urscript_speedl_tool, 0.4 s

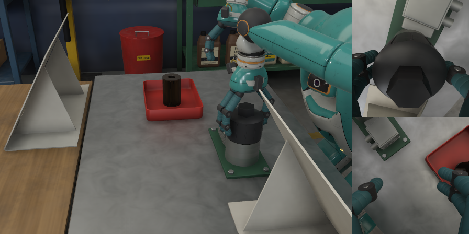R 143 374 1035, -16 94 -31, -89 0 45, 78, tips 0 -48 145, 12 47 147, -12 47 147. L 164 452 798, 0 100 -1, 92 0 40, 88, tips 0 53 145, 12 -52 147, -12 -52 147. Base. Camera 556, 0 48 88, 100 0 0

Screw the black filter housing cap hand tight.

speedl(in_tool([0.000, 0.000, 0.000, 0.00, 0.00, 0.00]), a=5) # right
rq_move(95) # right
set_thumb([0.000, 0.000, 0.000]) # right
set_index([0.000, 0.000, 0.000]) # right
set_middle([0.000, 0.000, 0.000]) # right
speedl(in_tool([0.000, 0.000, 0.000, 0.01, 0.00, -2.12]), a=5) # left
rq_move(76) # left
set_thumb([0.000, 0.000, 0.000]) # left
set_index([0.000, 0.000, 0.000]) # left
set_middle([0.000, 0.000, 0.000]) # left
set_base([0.000, 0.000, 0.000])
